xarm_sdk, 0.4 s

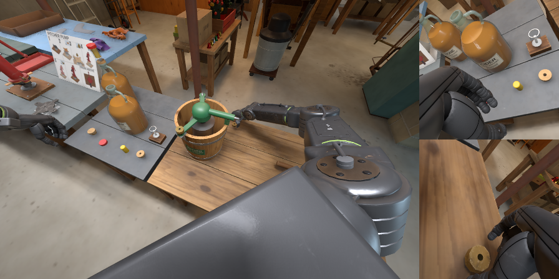R 563 -423 28, -1 1 -100, 100 2 -1, 35, tips 13 7 105, 12 72 105, 5 36 63, -8 34 56, -18 33 50. L 561 298 313, -22 8 -97, -88 42 23, 23, tips 13 -21 105, 18 -56 106, 4 -57 106, -11 -57 103, -23 -59 92. Base. Camera 118 -31 692, 50 -24 -83, -44 -90 0
right.set_servo_cartesian([563.0, -422.9, 28.3, -179.7, -0.5, 90.9])
right.set_gripper_position(369)
right.move_thumb(13.0, 6.8, 104.8)
right.move_index(12.3, 72.3, 105.4)
right.move_middle(5.2, 36.4, 62.7)
right.move_ring(-8.3, 33.7, 55.5)
right.move_little(-18.1, 33.0, 50.2)
left.set_servo_cartesian([561.4, 298.5, 313.2, 166.7, -1.4, -115.2])
left.set_gripper_position(239)
left.move_thumb(12.6, -21.5, 104.7)
left.move_index(17.6, -56.4, 105.7)
left.move_middle(3.7, -57.0, 105.9)
left.move_ring(-10.5, -57.4, 102.5)
left.move_little(-23.4, -58.7, 91.6)
base.move(0.0, 0.0, 0.0)

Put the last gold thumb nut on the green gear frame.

right.set_servo_cartesian([563.1, -422.7, 12.2, -179.8, -0.4, 90.8])
right.move_thumb(12.8, 7.3, 104.6)
right.move_index(12.7, 71.9, 104.8)
right.move_middle(5.2, 36.4, 63.0)
right.move_ring(-8.3, 34.3, 55.2)
right.move_little(-17.6, 33.0, 49.6)
left.set_servo_cartesian([561.1, 298.3, 313.4, 166.6, -1.5, -115.2])
left.move_middle(3.2, -56.8, 105.8)
left.move_ring(-10.6, -58.1, 102.7)
left.move_little(-23.6, -58.5, 91.7)
base.move(0.0, -0.1, 0.0)
